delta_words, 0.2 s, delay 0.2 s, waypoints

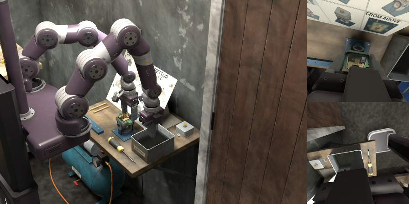R -3 1075 1385, 0 100 0, -78 1 -63, 0. L -112 1155 1640, 1 100 0, 63 0 -78, 68. Base. Camera 1255, 0 55 83, 100 0 0

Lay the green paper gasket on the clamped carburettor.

R right 13 down 8 away 19 tipaway 1 ccw 7 tipright 1 open 40 L left 1 up 2 cw 1 open 10 B500500501
